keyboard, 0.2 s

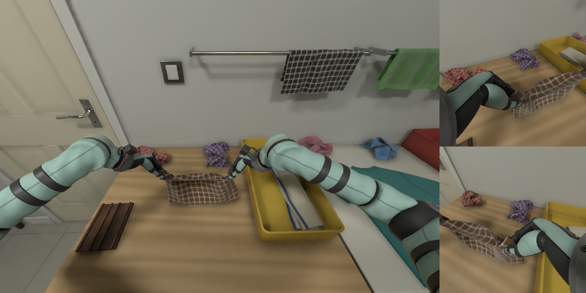R 35 403 356, -61 76 -20, 0 26 97, 0, tips 11 35 105, 18 40 105, 3 39 105. L -188 402 355, 62 76 -20, 1 -26 -97, 0, tips 12 -34 105, 18 -42 106, 4 -37 104. Base. Head 0 30. Camera 560, 0 62 78, 100 0 0

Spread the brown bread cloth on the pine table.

R> a1 f16 s13 k2 L> a1 f16 s14 k2
